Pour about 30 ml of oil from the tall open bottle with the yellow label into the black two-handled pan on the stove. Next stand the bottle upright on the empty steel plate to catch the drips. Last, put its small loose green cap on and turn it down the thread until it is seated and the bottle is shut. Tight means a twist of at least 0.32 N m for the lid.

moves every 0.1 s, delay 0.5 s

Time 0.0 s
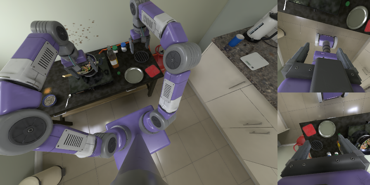C568 R501616373500600500408500460094e537563307 L427611324500600500592500540094e428558250

hold
R500502500 L500502500
R500508500e500508500 L500508500e500508500
R500516500e500517500 L500516500e500517500
R500523500e500522500 L500523500e500522500
R500526500e500521500 L500526500e500522500
R500525500e500521500 L500525500e500521500
R500521500e500521500 L500521500e500521500
R500520500e500521500 L500520500e500521500
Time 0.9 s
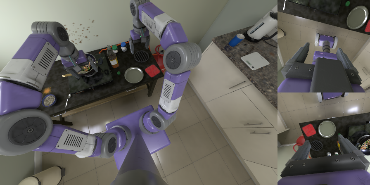C568 R501617373500600500408500460094e537562307 L427612324500600500592500540094e428557250

R500521500e500521500 L499521500e500521500
R500521500e500521500 L499521500e500521500
R500520500e500521500 L500520500e500521500
R500516500e500521500 L501516500e500521500
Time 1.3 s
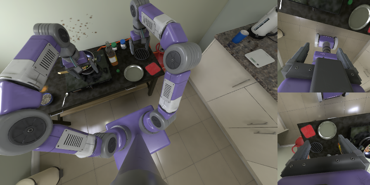C568 R501618373500600500408500460094e537562307 L427613324500600500592500540094e428557250

R500509500e500516500 L500509500e500515500
hold
hold
hold
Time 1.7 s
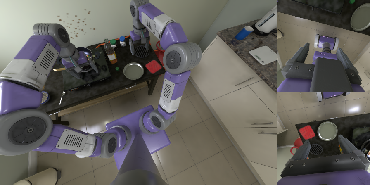C568 R501618373500600500408500460094e537562307 L427613324500600500592500540094e428557250

hold
hold
R496504501500500500496 L499502503502500501500
R492510503501499500491 L498503507504501502500
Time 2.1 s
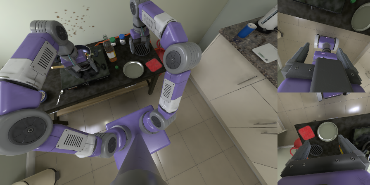C568 R501616373500600500408500460094e537563307 L427611324500600500592500540094e428558250

R485518507 L495506512508501503500
R478524510501499501491 L493509517511501503500
R472530512502498502500 L491510522514502504500
R469534513503498502495 L490511525516502506500
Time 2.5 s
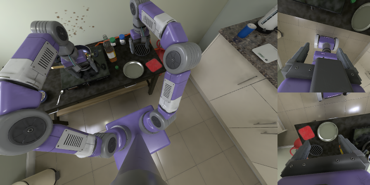C568 R501617373500600500408500460094e536563308 L427612325499600501592500540094e428558250

R468536513503498501500 L491511526517502506500
R468536513502497501496 L491511526517502506500
R468536514502498501500 L490511526517502506500
R469536514503498502495 L490510526517502506500
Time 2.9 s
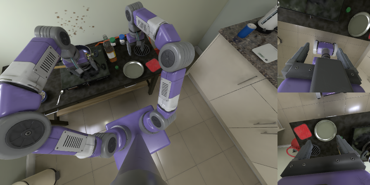C568 R490629378498600502409500458076e531566312 L423616334494598520593498537094e428557247

R469536513503498502500 L491510525517502506500
R468536514503498501496 L491510525517502506500
R467536514503497501500 L490510525517502506500
R469534513502498502495 L491509524516502506500
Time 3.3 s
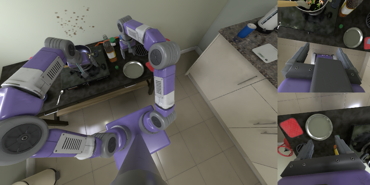C568 R478643383497600505411500455072e522573320 L420620344487590541594498534094e427557245

R476527510502498502500 L494507520513501505500
R482520508 L496505514510501503500
R485516506 L495503511509501503500
R485516505501499501500 L495503511508501503500
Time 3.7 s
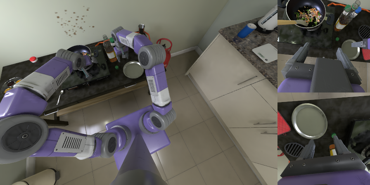C568 R463659389495599509412500452063e511583327 L415624355481575563595498531094e427558246

R486516506502499501500 L497505510507501503500
R487515506 L497505510507501503500
R487515505501499500500 L496503510507501502500
R487514505501499500500 L496502510507500502500
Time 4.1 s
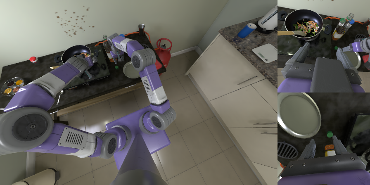C568 R454670394493599511413500450058e504593331 L413627363478561576596499529094e429558251

R489512505501499501500 L498502509506501502500
R492510504501499501500 L499501507505501502500
R496506502
L500500501501500500500
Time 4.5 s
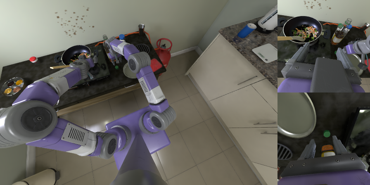C568 R448677396493599512414500449058e499600332 L411629367477552582596500527094e428559254

R500499500
hold
R500501501
R499505501
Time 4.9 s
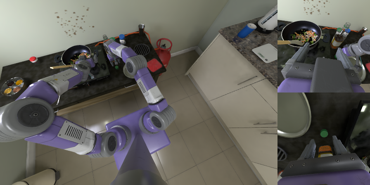C568 R445680397492599513415500448058e496605333 L411630369477547585596500527094e424561256

R499510502
R498518503
R497526504
R497530504
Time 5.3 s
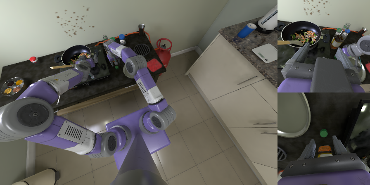C568 R445681398492599513415500448058e496605333 L411630369477547585596500527094e424561257

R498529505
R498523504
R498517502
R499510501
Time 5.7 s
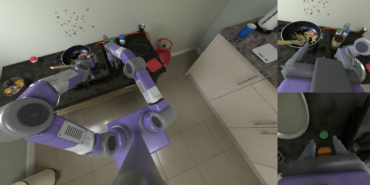C568 R444690399492599513415500448058e494611334 L411630369477547585596500527094e424561257

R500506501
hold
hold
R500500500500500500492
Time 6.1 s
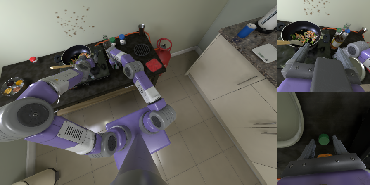C568 R443698400492599513415500448058e492621335 L411630369477547585596500527094e424561256

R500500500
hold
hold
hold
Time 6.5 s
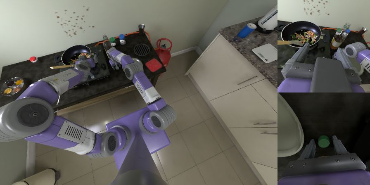C568 R443700400492599513415500448058e492622336 L411630369477547585596500527094e424561256

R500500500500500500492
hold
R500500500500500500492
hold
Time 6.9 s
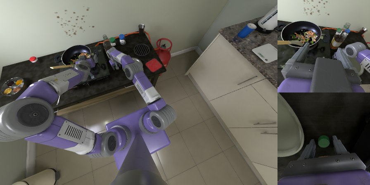C568 R443700400492599513415500448050e492622336 L411630369477547585596500527094e424561257

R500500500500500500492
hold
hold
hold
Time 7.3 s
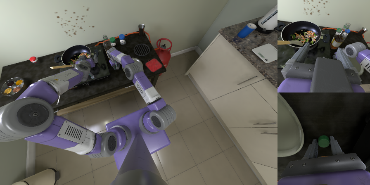C568 R443700400492599513415500448036e492622336 L411630369477547585596500527094e424561257

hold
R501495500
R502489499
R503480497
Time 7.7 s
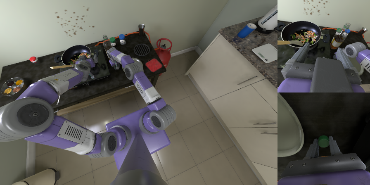C568 R443700400492599513415500448036e492622336 L411630369477547585596500527094e424561257

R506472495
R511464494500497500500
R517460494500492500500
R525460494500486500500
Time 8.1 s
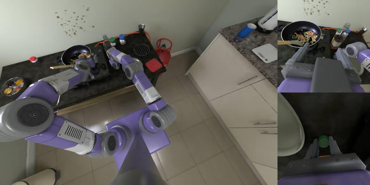C568 R443698400492599513415500448036e493620336 L411630369477547585596500527094e424561256

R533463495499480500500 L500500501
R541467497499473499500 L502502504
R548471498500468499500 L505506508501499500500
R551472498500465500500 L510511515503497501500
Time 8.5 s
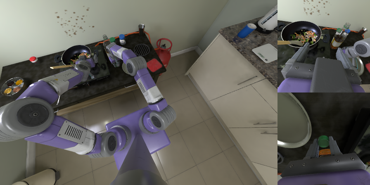C568 R448683398491599513418500443036e499604334 L411630369477547585596500527094e424561257

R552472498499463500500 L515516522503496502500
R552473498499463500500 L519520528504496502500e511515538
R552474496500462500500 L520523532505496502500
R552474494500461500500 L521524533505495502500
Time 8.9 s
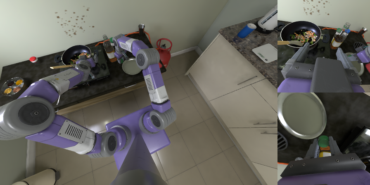C568 R468666396486599508451501413036e516590333 L412632372475546585596500528094e424562259

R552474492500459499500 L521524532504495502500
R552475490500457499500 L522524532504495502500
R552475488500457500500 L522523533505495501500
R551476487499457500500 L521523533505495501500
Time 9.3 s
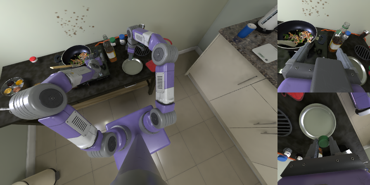C568 R491654394484599500506501400036e535583331 L420641385468540586594501534094e428569274

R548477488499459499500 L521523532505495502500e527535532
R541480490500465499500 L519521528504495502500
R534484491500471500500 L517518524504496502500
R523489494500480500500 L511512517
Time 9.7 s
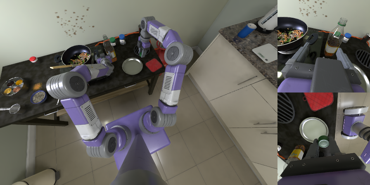C568 R514643389488599490565501424036e547579326 L430651399461533586591500542094e436581292

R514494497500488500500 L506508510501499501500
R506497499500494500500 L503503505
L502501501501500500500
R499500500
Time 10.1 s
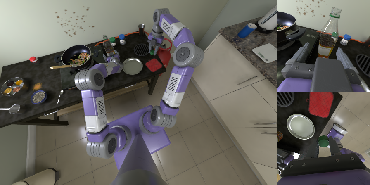C568 R531635385494599486593500464036e554577321 L438660411454527585588500548094e446596304

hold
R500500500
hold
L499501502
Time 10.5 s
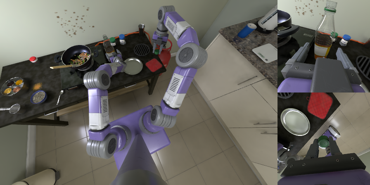C568 R534634384495599485596500471036e555576321 L439661413453526585587500548094e449601306

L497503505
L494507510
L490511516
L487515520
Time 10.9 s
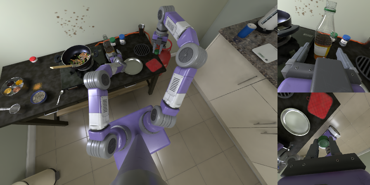C568 R534634384495599485596500471036e555576321 L439661413453525585588500548094e449601306

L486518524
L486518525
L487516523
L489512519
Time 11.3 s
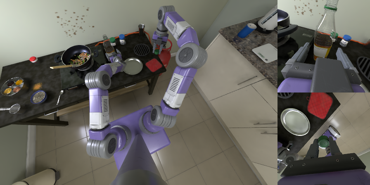C568 R534634384495599485596500471036e555576320 L436665418453526585587500548094e448606309

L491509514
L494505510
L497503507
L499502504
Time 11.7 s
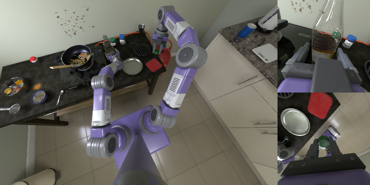C568 R534634384495599485596500471036e555576320 L431672428453526585587500548094e449622312

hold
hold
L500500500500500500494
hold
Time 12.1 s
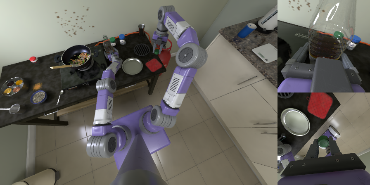C568 R534634384495599485596500471036e555576320 L428675433453526585588500548094e450632313

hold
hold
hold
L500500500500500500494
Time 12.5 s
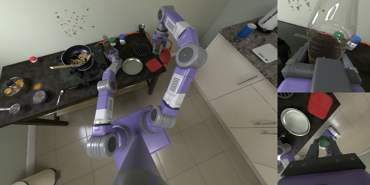C568 R534634384495599485596500471036e555576320 L428675433453526585588500548094e450633313

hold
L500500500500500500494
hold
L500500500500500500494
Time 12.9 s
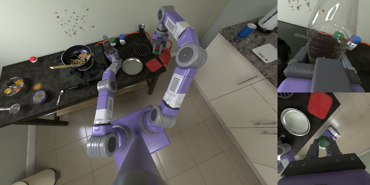C568 R534634384495599485596500471036e555576320 L428675433453526585588500548083e450633313

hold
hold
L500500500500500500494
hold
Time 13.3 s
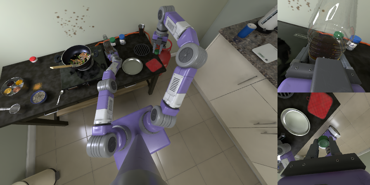C568 R534634384495599485596500471036e555576321 L428675433453526585588500548080e450633313

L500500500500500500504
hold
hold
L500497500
